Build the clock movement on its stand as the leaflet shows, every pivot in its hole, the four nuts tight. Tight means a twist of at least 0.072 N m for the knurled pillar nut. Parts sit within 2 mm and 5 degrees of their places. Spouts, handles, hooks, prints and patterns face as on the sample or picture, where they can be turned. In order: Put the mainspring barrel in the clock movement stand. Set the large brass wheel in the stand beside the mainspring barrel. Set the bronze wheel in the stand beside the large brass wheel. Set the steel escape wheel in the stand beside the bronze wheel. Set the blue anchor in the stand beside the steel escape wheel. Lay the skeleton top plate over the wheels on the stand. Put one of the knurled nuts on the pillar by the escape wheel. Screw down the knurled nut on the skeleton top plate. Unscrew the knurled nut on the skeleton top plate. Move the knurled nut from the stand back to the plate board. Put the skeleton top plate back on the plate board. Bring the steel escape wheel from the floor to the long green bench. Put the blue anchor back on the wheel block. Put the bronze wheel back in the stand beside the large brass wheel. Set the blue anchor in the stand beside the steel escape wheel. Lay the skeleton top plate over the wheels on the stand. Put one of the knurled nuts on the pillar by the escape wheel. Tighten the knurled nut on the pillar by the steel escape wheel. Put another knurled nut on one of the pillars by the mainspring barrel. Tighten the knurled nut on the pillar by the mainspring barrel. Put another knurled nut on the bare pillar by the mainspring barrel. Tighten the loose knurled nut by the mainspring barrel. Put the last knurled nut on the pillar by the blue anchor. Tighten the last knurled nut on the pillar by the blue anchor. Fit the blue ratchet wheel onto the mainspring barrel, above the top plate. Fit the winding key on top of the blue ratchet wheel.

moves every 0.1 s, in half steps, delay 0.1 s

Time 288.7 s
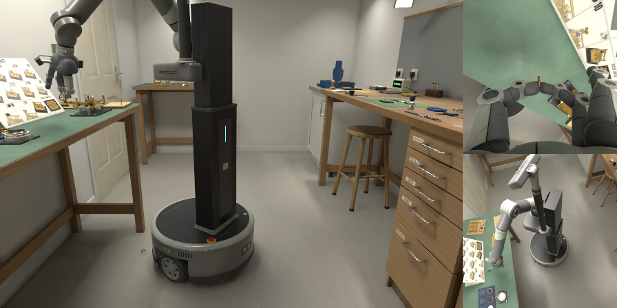C517 R330531559470593523437463568000t500488657i530597676m500508660r470595676e404402596

R502550482508512506500
R502550487508512506500
R503546492507514507500
R503540492506514509500
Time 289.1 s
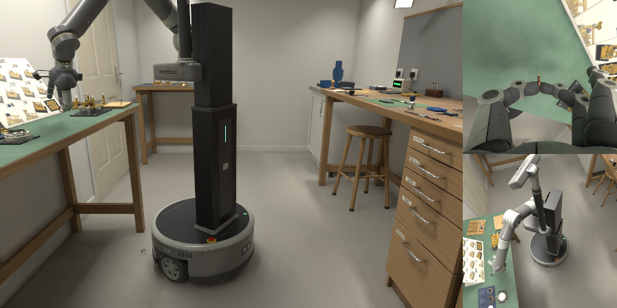C517 R331542555468589532446456572000t500488657i530597676m500508660r470595676e403412585

R502534493506512509500
R503530494506512509500
R501524496507510510500
R501516496505510511500
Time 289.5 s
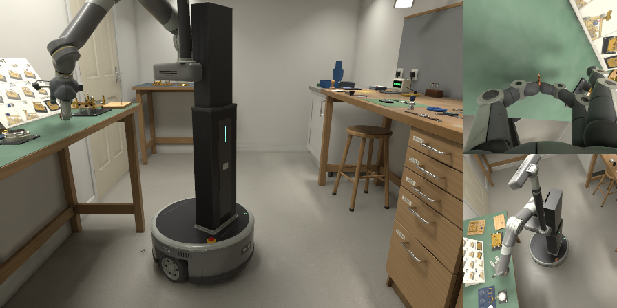C517 R331549554466585539456449574000t500488657i530597676m500508660r470595676e405421577

R501512496503510511500
R501508499503508509500
R501510499
R500510500
